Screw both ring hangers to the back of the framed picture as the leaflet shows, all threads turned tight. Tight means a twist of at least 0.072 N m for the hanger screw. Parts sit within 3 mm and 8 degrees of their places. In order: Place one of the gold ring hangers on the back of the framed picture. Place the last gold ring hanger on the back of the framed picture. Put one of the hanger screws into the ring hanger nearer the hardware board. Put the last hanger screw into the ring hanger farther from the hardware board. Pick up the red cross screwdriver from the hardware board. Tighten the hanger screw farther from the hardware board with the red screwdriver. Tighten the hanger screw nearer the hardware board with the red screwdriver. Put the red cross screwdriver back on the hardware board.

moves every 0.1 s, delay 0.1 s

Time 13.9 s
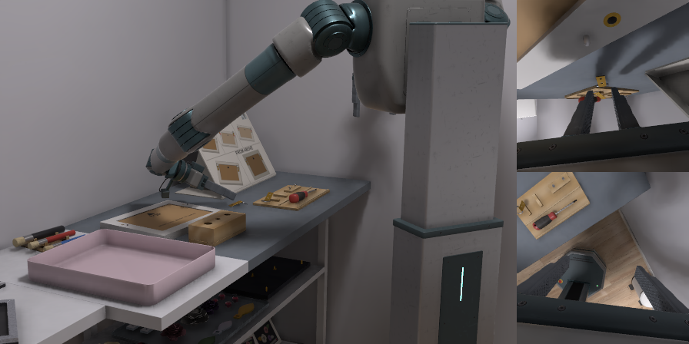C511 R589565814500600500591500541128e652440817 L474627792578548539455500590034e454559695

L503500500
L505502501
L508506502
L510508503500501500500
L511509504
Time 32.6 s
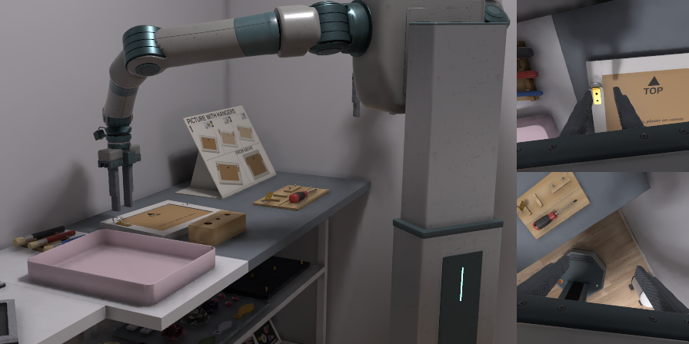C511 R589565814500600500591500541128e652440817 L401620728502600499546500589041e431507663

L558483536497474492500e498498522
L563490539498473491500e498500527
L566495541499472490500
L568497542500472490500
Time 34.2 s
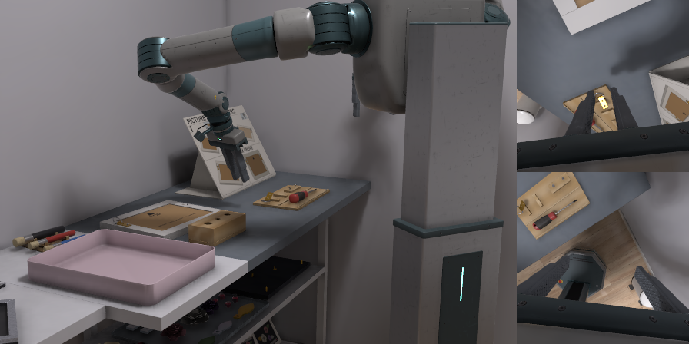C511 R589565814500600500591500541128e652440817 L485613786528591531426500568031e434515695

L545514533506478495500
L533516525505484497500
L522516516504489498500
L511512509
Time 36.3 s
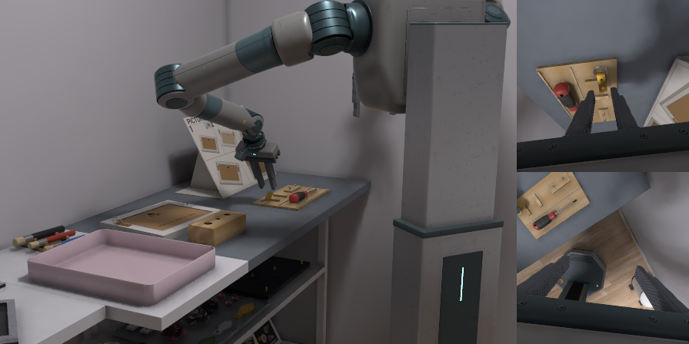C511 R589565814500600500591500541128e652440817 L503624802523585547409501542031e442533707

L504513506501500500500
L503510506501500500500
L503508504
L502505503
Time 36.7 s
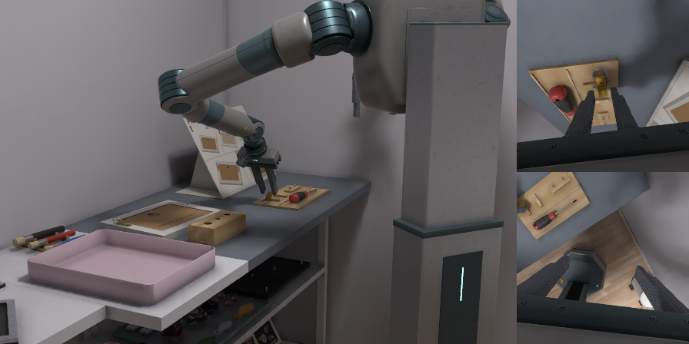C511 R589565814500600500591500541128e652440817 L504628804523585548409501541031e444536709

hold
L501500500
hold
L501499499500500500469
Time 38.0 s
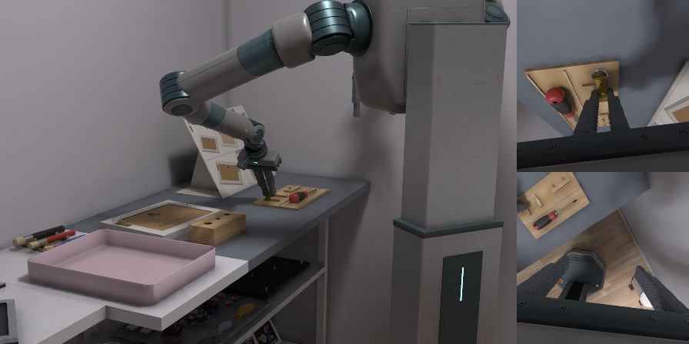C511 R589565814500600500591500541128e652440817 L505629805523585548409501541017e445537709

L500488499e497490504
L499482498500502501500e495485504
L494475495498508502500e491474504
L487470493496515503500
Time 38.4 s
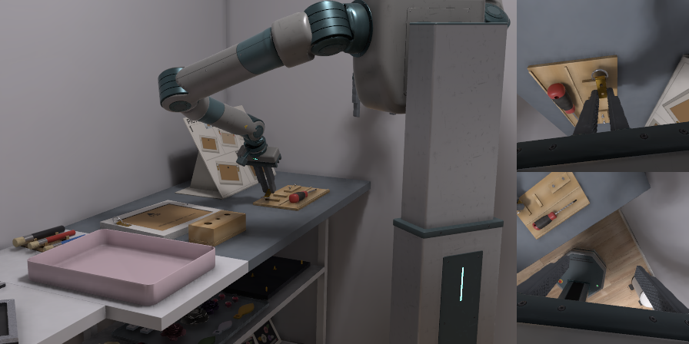C511 R589565814500600500591500542128e652440817 L504625805523585548409501542017e444534709

L477470489494522505500e487450509
L469473486493527506500e489448510
L463478483492531507500e492455508
L457483480492533508500e495468505
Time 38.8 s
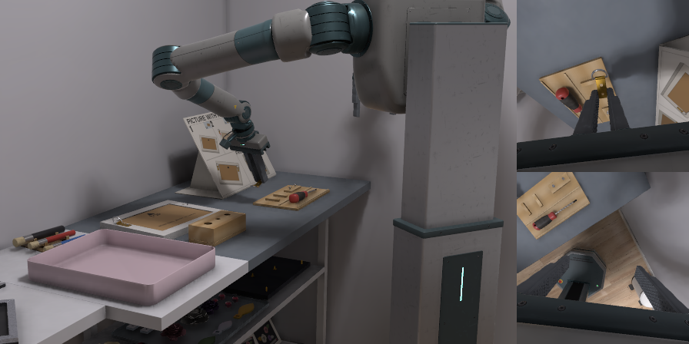C511 R589565814500600500591500541128e652440817 L494616800529590533426499567017e439516711

L453488479493535509500
L445493477494540511500
L437497474494544513500
L430499473496547515500
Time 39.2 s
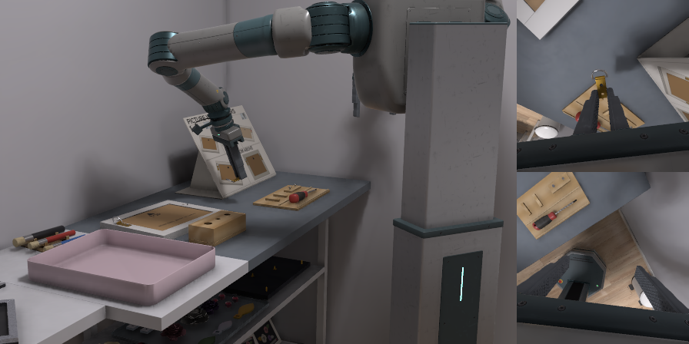C511 R589565814500600500591500541128e652440817 L476613793528595513463499593017e437510711

L427500473497547516500e499491501
L427500475499547516500e498490497
L429502476501546516500e497492494
L437506479502542515500
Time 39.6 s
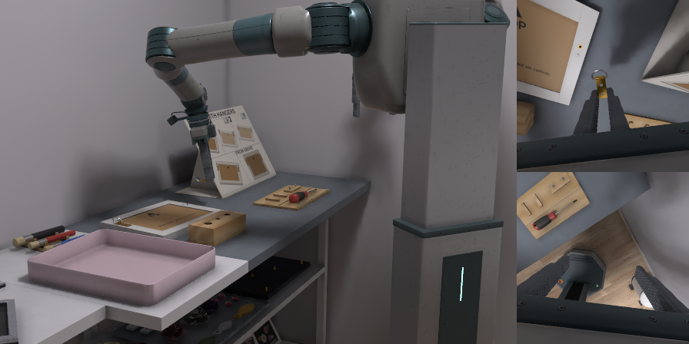C511 R589565814500600500591500542128e652440817 L451614784514599500517498599017e436507709

L446510483503537513500
L461513489503527509500
L475514493503519506500
L488511496
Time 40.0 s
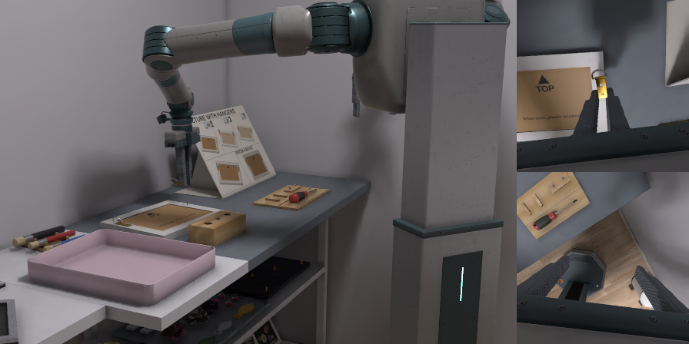C511 R589565814500600500591500541128e652440817 L436618780502600500550499586017e435508705

L496507498
hold
hold
L502499500500500501500
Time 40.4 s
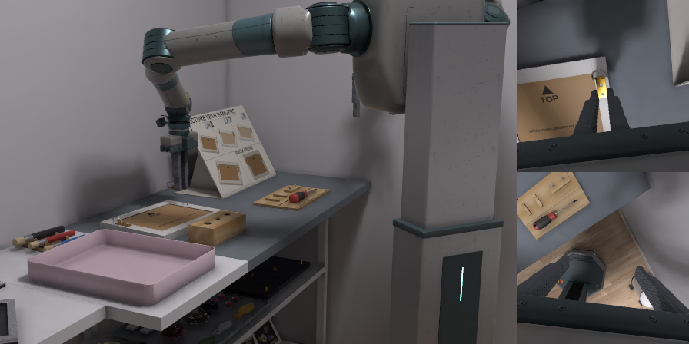C511 R589565814500600500591500541128e652440817 L435620779501600501554499584017e435509705

hold
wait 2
L501498499
hold
hold
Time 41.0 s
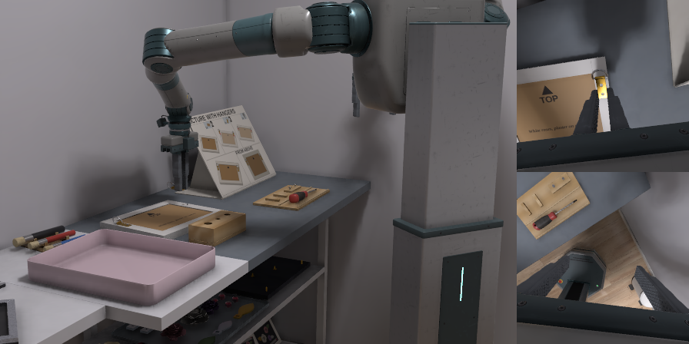C511 R589565814500600500591500542128e652440817 L435620779500600501554499584017e435509705

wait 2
L503500498
L505503497
L509508494
L511513493499500500500
L512516492
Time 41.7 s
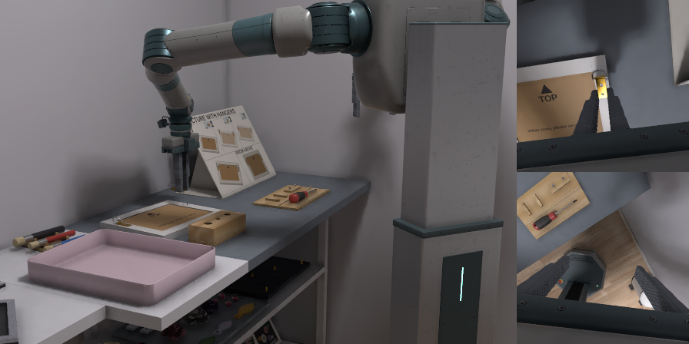C511 R589565814500600500591500541128e652440817 L436622778500600501554499584017e435510705

L512516492
L510515493
L507512495
L504510497
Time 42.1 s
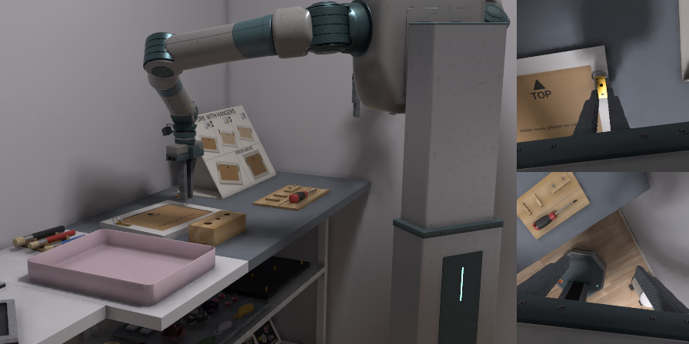C511 R589565814500600500591500541128e652440817 L440627776500600500554500584017e436513705

L502508498
L502506499
L501503500
hold
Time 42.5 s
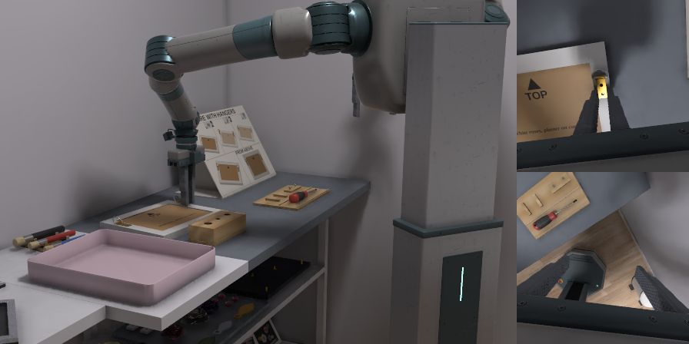C511 R589565814500600500591500541128e652440817 L440630776500600500554500584017e436514705

L501500499
L501499499
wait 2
L501498499500500500510
hold
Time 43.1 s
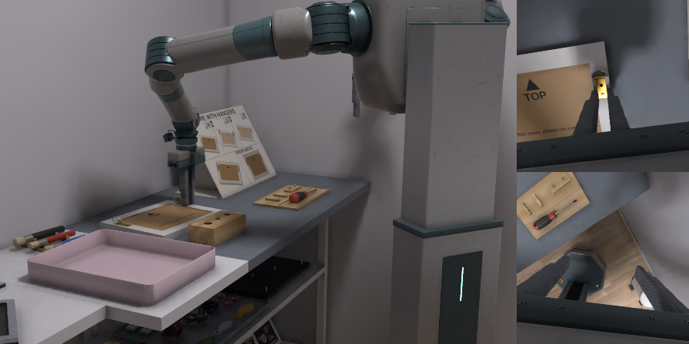C511 R589565814500600500591500541128e652440817 L440631776500600500554500584017e436514706

hold
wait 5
L501498500
L501496500
L502491500
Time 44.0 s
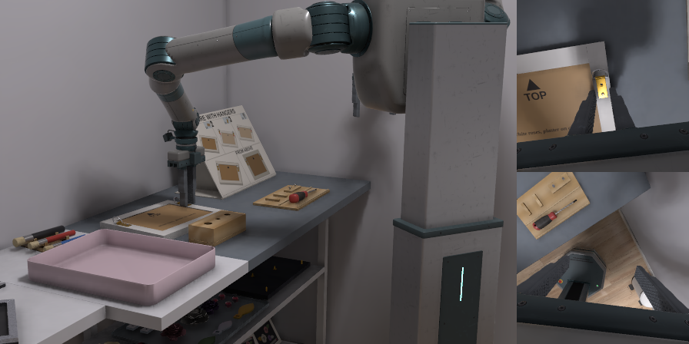C511 R589565814500600500591500541128e652440817 L440631776500600500554500584027e436514706

L502485500
L506478503
L512471507e499485506
L521466514
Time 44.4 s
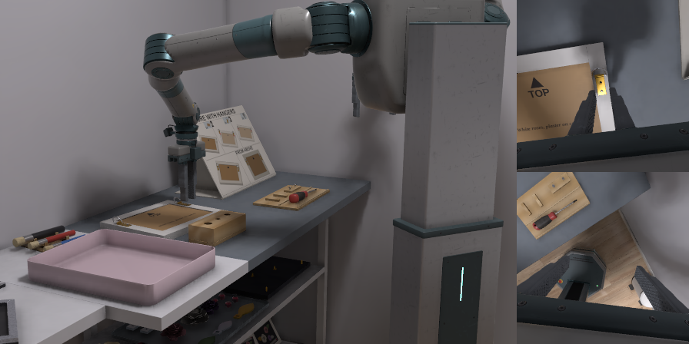C511 R589565814500600500591500541128e652440817 L441625777500600500554500584027e436511705

L531465522
L541470530500500500495
L548478536
L554486540
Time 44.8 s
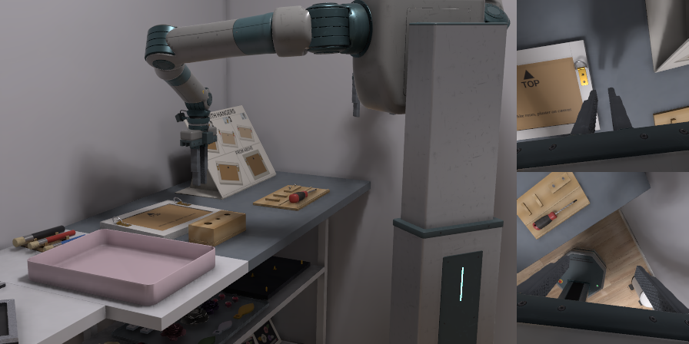C511 R589565814500600500591500541128e652440817 L451615784500600500554500584022e436507709

L557493542e524502551
L559496543e529504555
L560498544e533504556
L561499545e536506554
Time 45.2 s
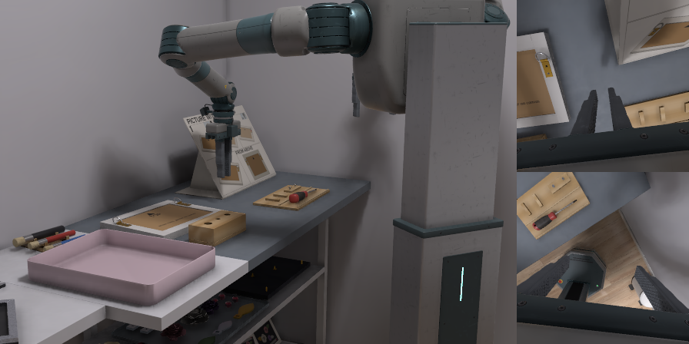C511 R589565814500600500591500541128e652440817 L470613799500600499554500584022e443507725

L561499545e539509552
L561499545e543510551
L561499544
L561499544
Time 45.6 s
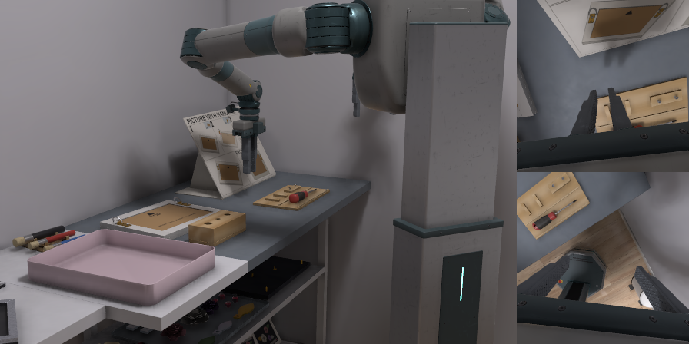C511 R589565814500600500591500542128e652440817 L490613815500600499554500584022e455509743

L561499545
L560500544
L559504543
L555509539
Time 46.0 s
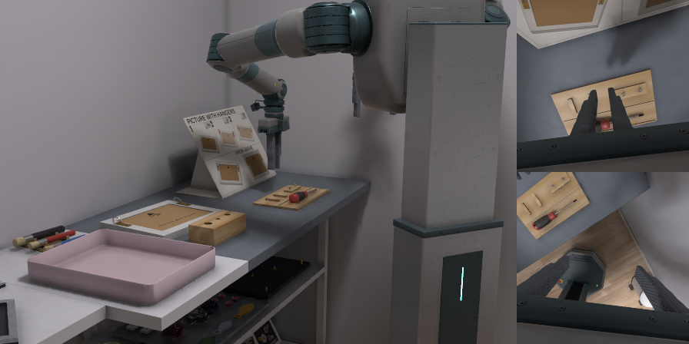C511 R590565814500600500591500541128e652440817 L513614833500600499554500584022e478513762

L547516534
L535520526
L523521516
L513517509
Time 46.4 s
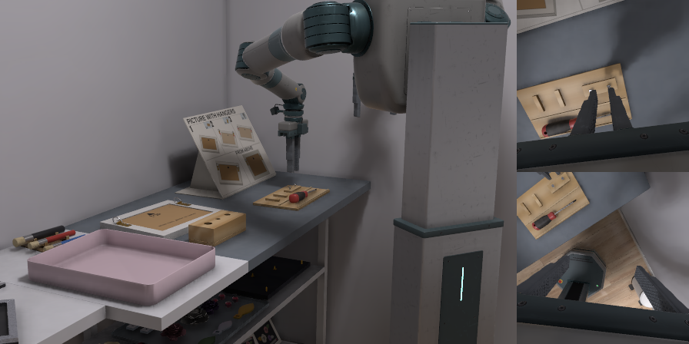C511 R590565814500600500591500542128e652440817 L526620843500600499554501584022e495520770

L505511503
L501505500
L500502499
hold
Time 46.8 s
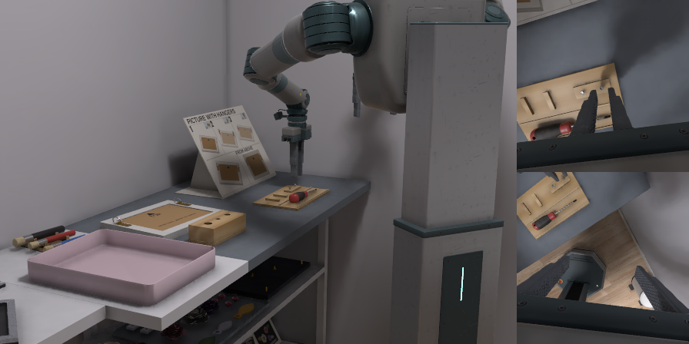C511 R590565814500600500591500542128e652440817 L528623844500600500554500584022e498522771

hold
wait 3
L499499497
L498499497
hold
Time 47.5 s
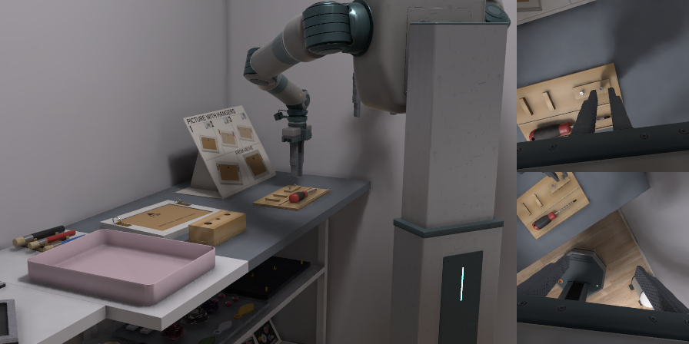C511 R590565814500600500591500541128e652440817 L528623844500600500554500584022e498523771

hold
hold
L500501498
L500504498
L500509498
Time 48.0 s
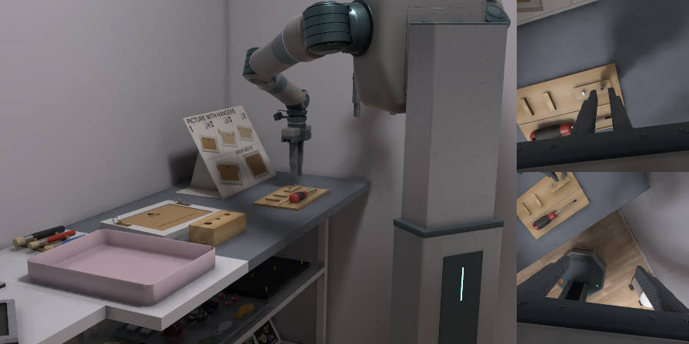C511 R590565814500600500591500541128e652440817 L527624844500600500554500584022e498523771

L499512498
L499514498
L499513498
L499510498
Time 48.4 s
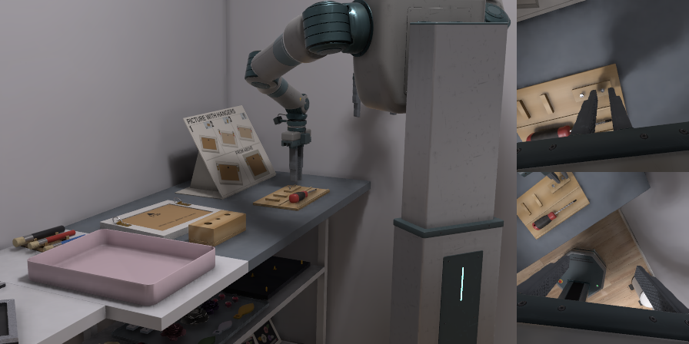C511 R590565814500600500591500541128e652440817 L527628844500600500554500584022e500525771

L499507498
hold
hold
hold
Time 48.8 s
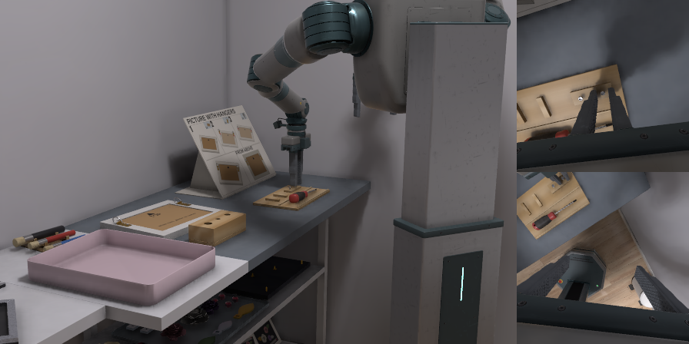C511 R590565814500600500591500541128e652440817 L527631844500600500554500584022e501528770

L500499499500500500478
hold
L500499498
hold
hold
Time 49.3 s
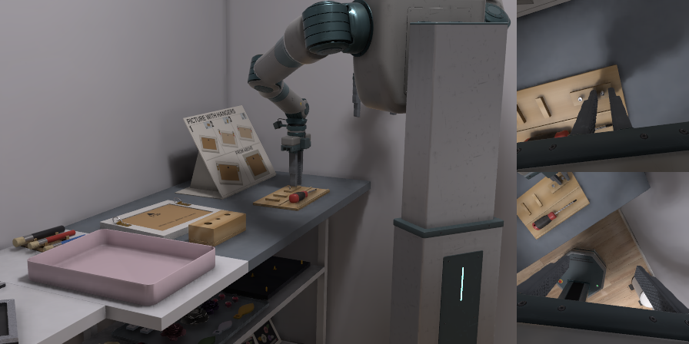C511 R590565814500600500591500542128e652440817 L527631844500600500554500584008e501528770

hold
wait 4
L500497499
L499494498
L499488498
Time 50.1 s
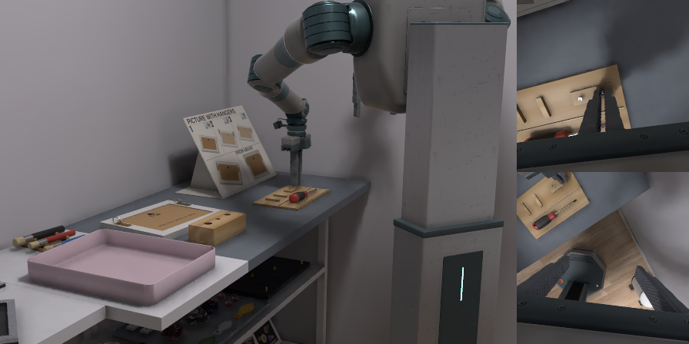C511 R590565814500600500591500541128e652440817 L527631844500600500554500584007e501527770

L496481496
L490473491
L481467485
L469464476
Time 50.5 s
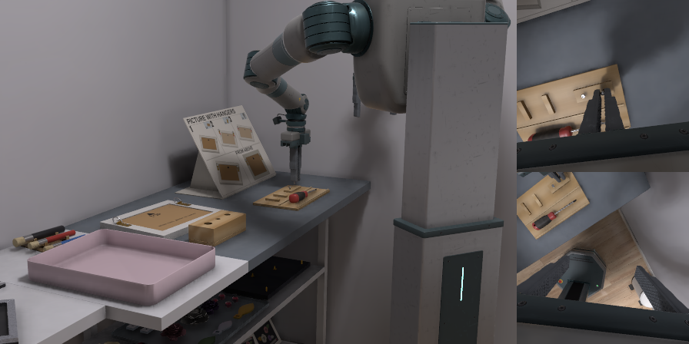C511 R590565814500600500591500541128e652440817 L526626843500600500554500584007e497524770

L458467468
L448475461e443476472
L442484457
L438492454
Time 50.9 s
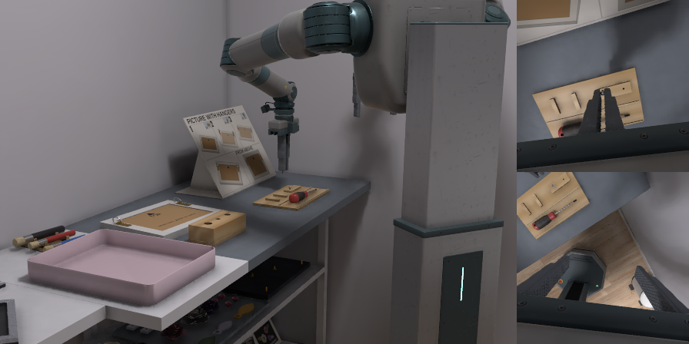C511 R590565814500600500591500542128e652440817 L511614832500600500554500584007e474512760

L437496453
L436499453
L436499453
L436499453
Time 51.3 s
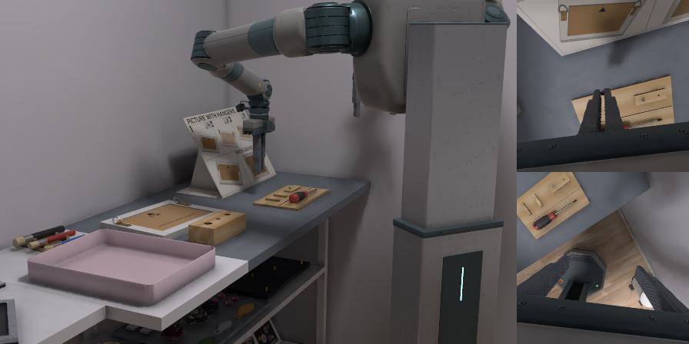C511 R589565814500600500591500541128e652440817 L493613819500600500554500584007e460510748

L437499453
L437499452e466492450
L436499452
L436499453
